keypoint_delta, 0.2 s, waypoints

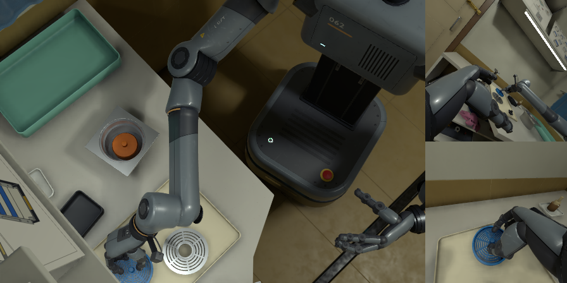R -200 1317 93, 11 90 -43, -99 10 -4, 15, tips 17 24 124, 25 68 124, 6 44 74, -13 40 67. L 306 1219 194, -91 7 41, 41 16 90, 96, tips 17 13 122, 29 -106 124, 6 -107 125, -18 -107 121. Camera 1362, 0 96 29, 100 0 0

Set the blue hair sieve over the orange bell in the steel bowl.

R500501501495500498504499498t500499500i500501500m500500500r500500500 L500500500
